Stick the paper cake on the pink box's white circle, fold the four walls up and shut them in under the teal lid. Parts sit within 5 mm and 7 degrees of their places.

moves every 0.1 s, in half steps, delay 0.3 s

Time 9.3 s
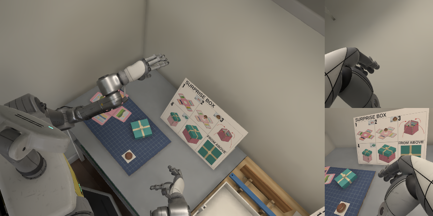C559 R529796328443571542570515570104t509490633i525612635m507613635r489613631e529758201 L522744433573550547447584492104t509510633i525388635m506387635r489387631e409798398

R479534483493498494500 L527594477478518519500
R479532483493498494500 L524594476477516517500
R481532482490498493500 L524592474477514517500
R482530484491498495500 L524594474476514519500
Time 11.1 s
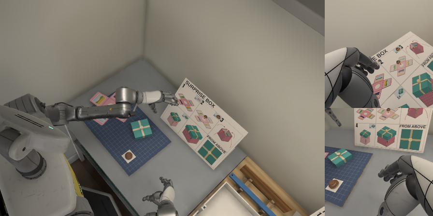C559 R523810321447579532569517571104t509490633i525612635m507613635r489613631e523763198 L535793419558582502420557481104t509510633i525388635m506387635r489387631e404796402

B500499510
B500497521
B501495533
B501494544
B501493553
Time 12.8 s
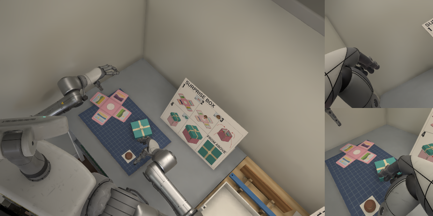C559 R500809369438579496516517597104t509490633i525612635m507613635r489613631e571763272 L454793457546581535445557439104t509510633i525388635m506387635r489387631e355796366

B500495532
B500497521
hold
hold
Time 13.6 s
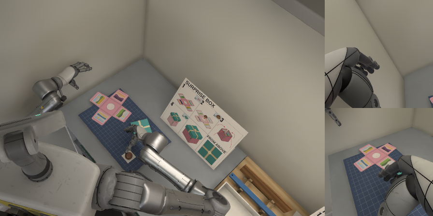C559 R489809379440579485499517598104t509490633i525612635m507613635r489613631e575763292 L428793458540581542457557430104t509510633i525388635m506387635r489387631e347796353

Ri496500500m499469495r499481501
Ri493500500m499443473r499449488
Ri493500499m500444454r500434456
Rm501467452r501452446
Rm501489475r502481457
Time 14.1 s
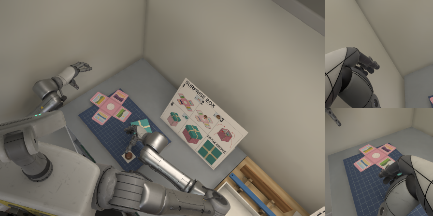C559 R489809379440579485499517598090t509490633i521612635m506580629r488591631e575763292 L428793458540581542457557430104t509510633i525388635m506387635r489387631e347796353

Rm501497492
Rm500500496r501499493
Rr500501495
Li499500500m500505500r500501500
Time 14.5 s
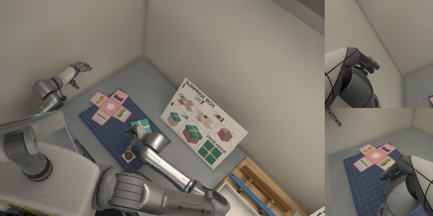C559 R489809379440579485499517598071t509490633i517608636m507547585r489543576e575763292 L428793458540581542457557430104t509510633i525388635m506387635r489387631e347796353

Rm500500499 Li496500500m499530495r499519501
Li493500500m499557473r499551488
Li493500500m500556454r500566456
Lm501533452r501548446
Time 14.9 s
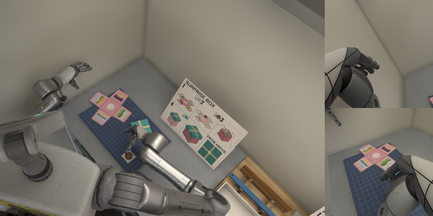C559 R489809379440579485499517598071t509490633i517608636m507547581r489544571e575763292 L428793458540581542457557430104t509510633i524387635m506390635r489388631e347796353

Lm501511471r502519457
hold
Lm500501497r501501493
Lr500499495
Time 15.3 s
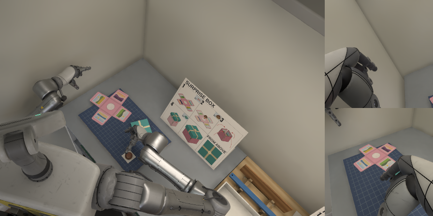C559 R489809379440579485499517598071t509490633i517608636m507547580r489544571e575763292 L428793458540581542457557430074t509510633i517388634m506452583r489457580e347796353

hold
hold
hold
hold
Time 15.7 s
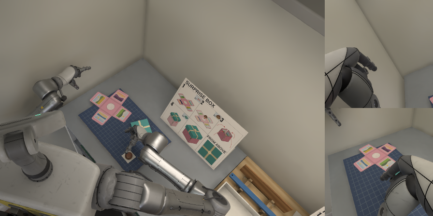C559 R489809379440579485499517598071t509490633i517608636m507547580r489544571e575763292 L428793458540581542457557430073t509510633i517388634m506453581r489457572e347796353

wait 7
R500510494501492498500t501505501i499500500 L504508495498502499500t501495501i500508502
R502520490501484498500t501508501i499497500 L509518493496504500500t501492501i499511502
R502530488499482497500t502511501i500493500 L512526492494504500500t502490501i500513501
R505536487499482497500t502510500i500491500 L512530490494504500500t502490500i500511500
R503538486501482498500t501510499i500491499 L515534489496504500500t502491500i500509497
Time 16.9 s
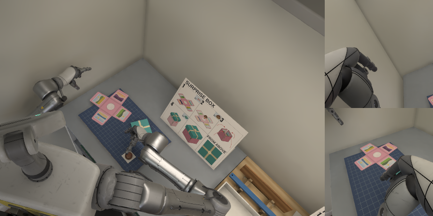C559 R489811378441579483495517598068t509493634i516607636m507547580r489544571e576762293 L429795457540582541456557430069t509507634i517392635m506453581r489456571e347796353

R501538485501482498500t502509496i500491496 L515534489496504500500t502491497i500509494
R501538485499484497500t502510493i500490493 L512534490494504500500t502491494i500509491
R503538486500484496500t502510490i500490490 L511534489494504500500t503490490i500510490
R502538488501482496500t501504495i500496495 L510536491494506500500t503490491i500504495
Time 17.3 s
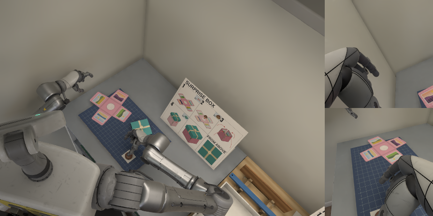C559 R490819376445580475482517597049t511506634i516596635m507547580r489544571e578759295 L433802455541584537454554429048t511495634i516407634m506453581r489456571e348796353

R502538490501482498500t501504496i500496495 L509536493t501496495i500504497
R501540492499482497500t500502499i500499500 L507536494496504499500t501498497i500502499
R500538494500482496500t500506501i501493499m500500499r500500499 L507536494494504500500
R497532497501482496500t500498502i500499499m500499500r500499500 L503530497494504500500t500498499
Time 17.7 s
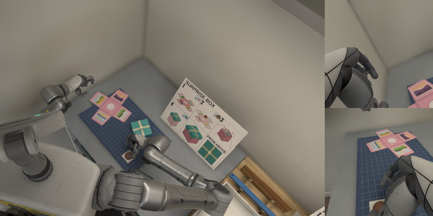C559 R491829373451581468468518593034t514516625i516585626m507547580r489544571e578758300 L436811453542585531451550429030t514481623i517417624m506453581r489456571e349797352

R497524497501482498500t500500498i500500498 L501522498496504500500t500497500
R499512497t500504499i500497499m500500499r500500499 L498512499t500499502i501503500m500500499
Rt500500498i500501499m500501500r500501500 L499502497498502499500t500496501i501507499m500500497r500500498
Rt500502499i500498499 Lt500499500i500499500m500499500r500501500
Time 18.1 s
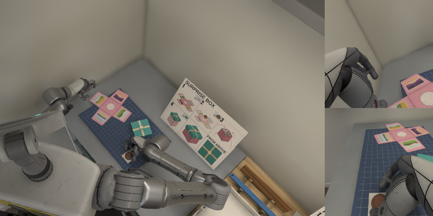C559 R491837371458582461456519588030t514518625i517582624m507547580r489543571e577758307 L437818453543586526449547428028t515481622i517419623m506453581r489456571e348796353

Rt500498498i500503499m500500501r500500501 Lt500498498i500501499m501500500
Ri500502500 L498498499t500501499i499496501m500500502r500500501
hold
Lt500501500
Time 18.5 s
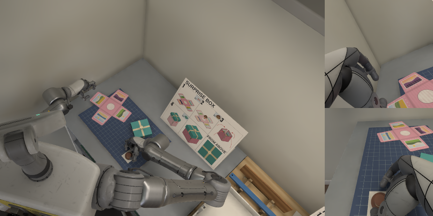C559 R491837372458582461455519587028t515520623i517581623m507547580r489544571e577757308 L437818452544586525449547428024t515478623i517422623m507453579r489457570e347796354

Li500499500
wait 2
R499514497499498497500
R499528497
R498526499
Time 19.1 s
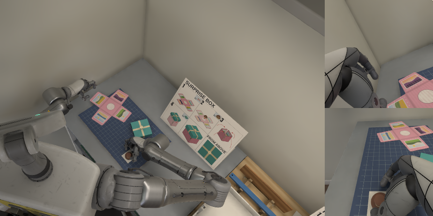C559 R491837372458582461455519587030t514519622i517583623m507547580r489544571e577757308 L437818453544586525449547428026t515479622i517420624m507453581r489456571e347796354

R498516499
R499506497
hold
hold
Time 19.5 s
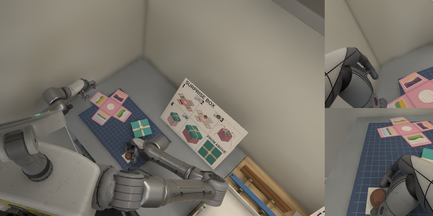C559 R491842372459582460455520587030t514519622i517583623m507547580r489544571e576759309 L437818453544586525449547428026t515479622i517420624m507453581r489456571e347796354

hold
R498500499502502501500t500503500i500497500
Rt501507500i500493500
Rt502510500i501490500
Rt501510500i501489500
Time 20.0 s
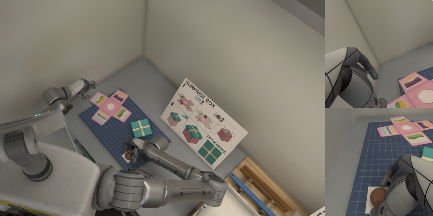C559 R491843371459582461455519587029t515519622i517582623m507547580r489544571e576760308 L437818453544586525449547428026t515479622i517420624m507453581r489456571e347796354

Rt500499500i500499500
R499496502t500501499i501498499m500500499r500500499
R496478511t500504498i501496497m500500496r500500497
R488458525500502500500t500507498i501494497
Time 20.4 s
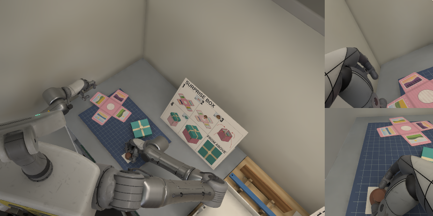C559 R491843371459582461455519587019t515525623i517575624m507547580r489544571e576760308 L437818453544586525449547428026t515479622i517420624m507453581r489456571e347796354

R476452551t500506498i500495498m500500496r500500497
R468458571500502500500t501509498i501494499m500500497r500500497
R463468584500502500500t501509498m500500497r500500497
R462476588500502500500t501508499m500500497r500500497
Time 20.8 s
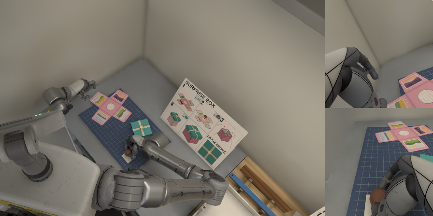C559 R489836378458582461456519588019t515525622i518574622m507547576r489544568e575759312 L437818452544586525449547428026t515479622i517420624m507453581r489456571e347796354

R462484588500502500500i501493498m500500497r500501497
R462488588502504501500e459506579
R462490588503504499500t501508498m500500497r500501497
R464492589
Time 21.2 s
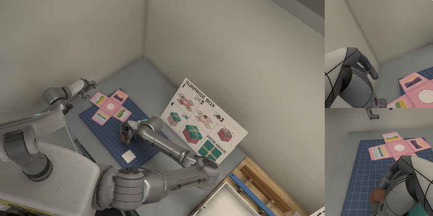C559 R481831397457582461457520588019t516526622i518574623m507547572r489544564e569761329 L437818453544586525449547428026t515479622i517420624m507453581r489456571e347796354

R462496588t501508498m500501497r500501498
R464500589502504501500
R464504589
R464508587503504499500m500501499r500501499 L499498497
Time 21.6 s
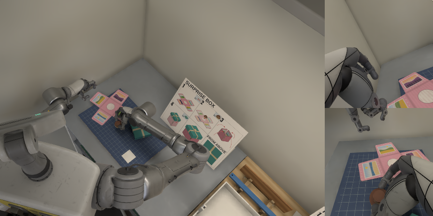C559 R474830414457582462458519589019t516526622i518574623m507547570r489545562e561762341 L437818453544586525449547428026t515479622i517420624m507453581r489456571e347796354

R462512586
R464518583503504499500
R473524565
R484528541503504499500
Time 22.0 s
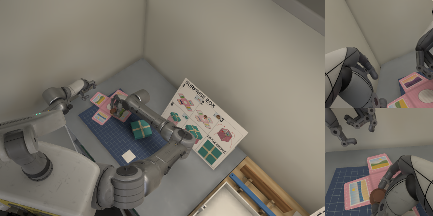C559 R466832434456582463460519590019t516526622i518574623m507549568r489546561e547762356 L437818453544586525449547428026t515479622i517420624m507453581r489456571e347796354

R494518517
R501504503
hold
hold
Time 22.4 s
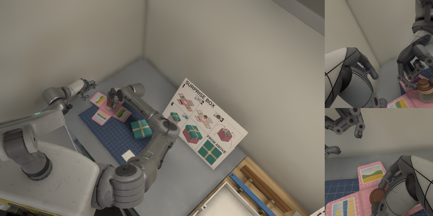C559 R460837446455582464462519590020t516526622i518574623m507549568r489546560e531763367 L436819453544586525449547428026t515479622i517420624m507453581r489456571e347796354

hold
hold
R500514500
R500528500
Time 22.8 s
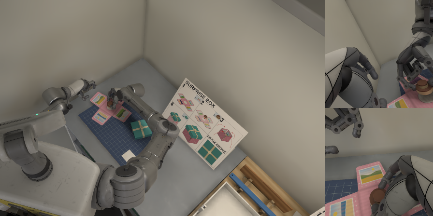C559 R460837446455582465462519591020t516526622i518574623m507549568r489546560e531763367 L436818453544586525449547428026t515479622i517420624m507453581r489456571e347796354

R499526497
R501516498501500498500
R501510496
R501508496
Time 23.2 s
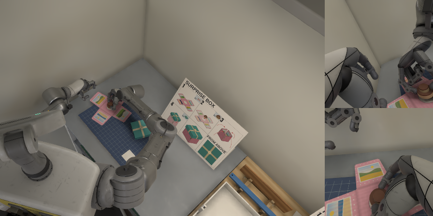C559 R460841447455582464462519591020t516526622i518574623m507549568r489546560e529765367 L436818453544586525449547428026t515479622i517420624m507453581r489456571e347796354

R501508496t502508498i500494499
hold
hold
R501504496
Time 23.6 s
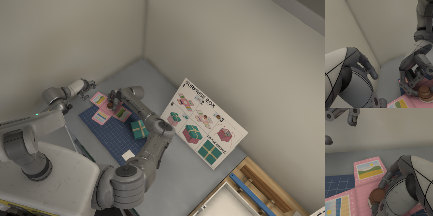C559 R460843447456582465462519591020t516525622i518574623m507549568r489546560e527765367 L436818452544586525449547428026t515479622i517420624m507453581r489456571e347795354

R501498496
R501492496
R501484496
R500480496
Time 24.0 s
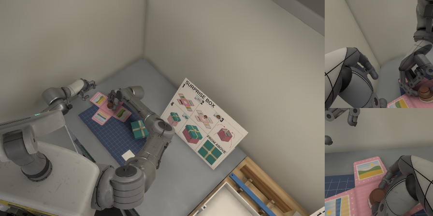C559 R460843447456582465462519591020t516525622i517574623m507549568r489546560e527765367 L436819453544586525449547428026t515479622i517420624m507453581r489456571e347795354

R500486496
R501494496
hold
hold
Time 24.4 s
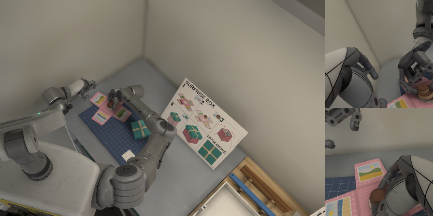C559 R460841447456582465462519591020t516526622i517574623m507549568r489546560e528765367 L436818453544586525449547428026t515479622i517420624m507453581r489456571e347796354

hold
hold
R500496496
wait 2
R501500496
R501504496
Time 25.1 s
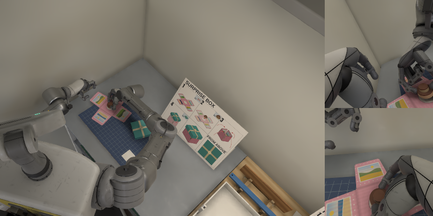C559 R460840447456582465462519591020t516526622i517574623m507549568r489546560e529765367 L436818453544586525449547428026t515479622i517420624m507453581r489456571e347795354

R501508496
R501508496
R501504498
Rt503508498
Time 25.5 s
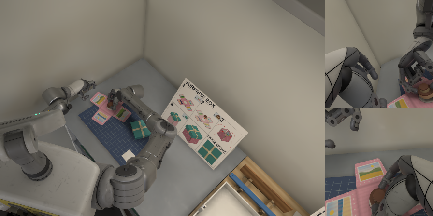C559 R460841447456582465462519591020t516526622i517574623m507549568r489546560e529765367 L436818453544586525449547428026t515479622i517420624m507453581r489456571e347795354

hold
hold
R500498496t501504499i500497499
Rt500499500i500499500
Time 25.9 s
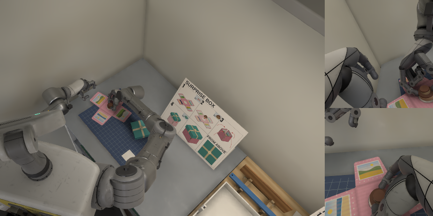C559 R461842447456582465462519591020t516526622i517574623m507549568r489546560e528765367 L436818453544586525449547428026t515479622i517420624m507453581r489456571e347795354

Ri500501500
Rt500499500
Rt500499500i500502500
R499496497
Rt499495500i499505500m500500501r500499501
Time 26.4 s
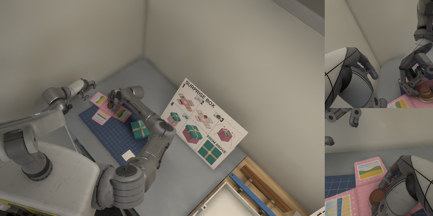C559 R460842447456582465462519591021t515524622i517575624m507549568r489546560e528766366 L436818453544586525449547428026t515479622i517420624m507453581r489456571e347796354

Ri499505500m500499506r500498505
R501498498m500498508r500499506
Rt500499500i500502500m500498508r500499506
Rt500503500i500498500m500499508r500499507
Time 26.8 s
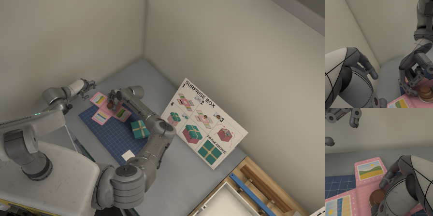C559 R460842447456582465462519591026t515522622i517578624m507549568r489546561e528765366 L436818453544586525449547428026t515479622i517420624m507453581r489456571e347795354

Rt501506500i501494500m500500505
R501498498t501509500i501491500
Rt502511500
Rt500502499i500497499
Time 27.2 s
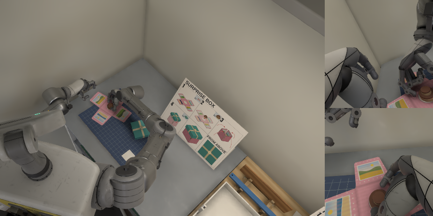C559 R460842447456582465462519591024t515522622i517579624m507547580r489544570e528765367 L436818453544586525449547428026t515479622i517420624m507453581r489456571e347795354

Rt500504498i501495498m500500497r500500497
Rt500506498i501492497
Rt500507498m500500496r500500497
Rt500509498m500500497r500500497
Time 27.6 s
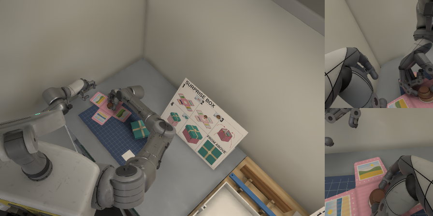C559 R460842447456582465462519591019t516526623i517575624m507547580r489544571e527765367 L436818453544586525449547428026t515479622i517420624m507453581r489456571e347795354

Rt501509498i501493498m500500497r500500497
Rt501509498m500500497r500500497
Rt501509498m500500497r500500497
hold
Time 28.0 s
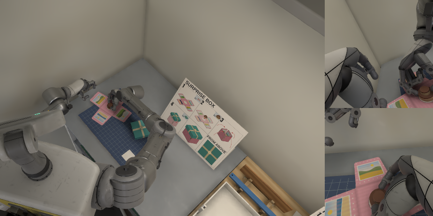C559 R460842447456582465462519591019t516525622i517574623m507547575r489544567e527765367 L436818453544586525449547428026t515479622i517420624m507453581r489456571e347796354

R501502496t501509498m500500497r500501497
R501506496
Rt501509498m500500497r500501498
hold
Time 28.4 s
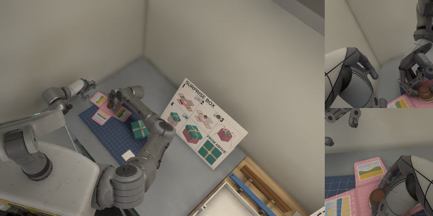C559 R460842447456582465462519591019t516525622i517574623m507547572r489544564e527765367 L436818453544586525449547428026t515479622i517420624m507453581r489456571e347796354

Rt501509498m500501498r500501499
hold
R501496496e500492506
R501490496
R501482498
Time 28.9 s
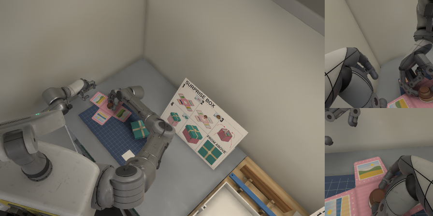C559 R460843447456582465462519591019t516525622i518574623m507548568r489546561e527766367 L436818453544586525449547428026t515479622i517420624m507453581r489456571e347795354

R499480497
R501484496
R501492496
hold
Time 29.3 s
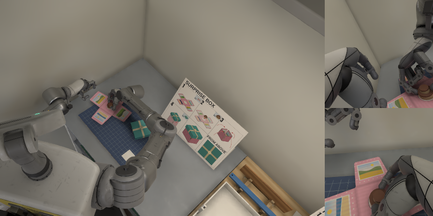C559 R460840447456582465462519591019t516526622i517574623m507548568r489546561e529764367 L436818453544586525449547428026t515479622i517420624m507453581r489456571e347795354

hold
R496498488500490500500
R492500476500480500500
R490500470500476500500
R490498470500476500500
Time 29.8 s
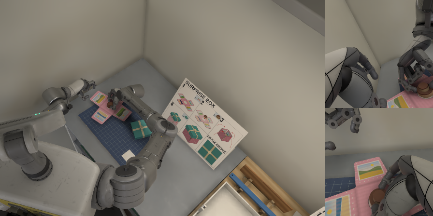C559 R460840447456582465462519591019t516526622i517574623m507548568r489546561e529764367 L436818453544586525449547428026t515479622i517420624m507453581r489456571e347795354

R492498471500476500500
R492500471500476500500
R492500471499476502500
R491498473499476502500
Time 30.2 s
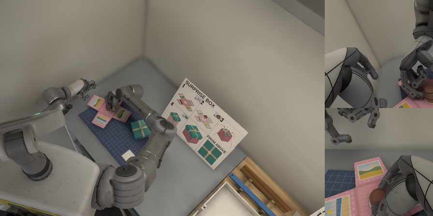C559 R458840441463583457446519582019t516526622i517574623m507548568r489546561e528763368 L436818453544586525449547428026t515479622i517420624m507453581r489456571e347795354

R489498472500478500500
R490498470498478499500
R493500469498476499500
R492500471500478500500
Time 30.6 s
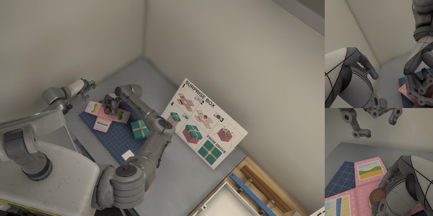C559 R457841435470582452433518572019t516526622i517574623m507548568r489546561e526764369 L436818453544586525449547428026t515479622i517420624m507453581r489456571e347795354

R495504481500486500500
R498508493
R501508498 L501498498
R501504498
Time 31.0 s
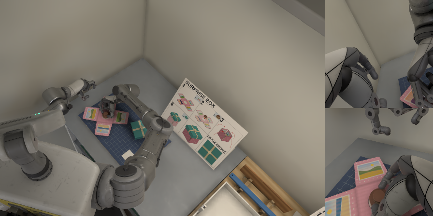C559 R455841430478582448423519561019t516526622i517574623m507548568r489546561e524764369 L436818453544586525449547428026t515479622i517420624m507453581r489456571e347795354

R501502496
hold
hold
R501498496t500504499i500497499
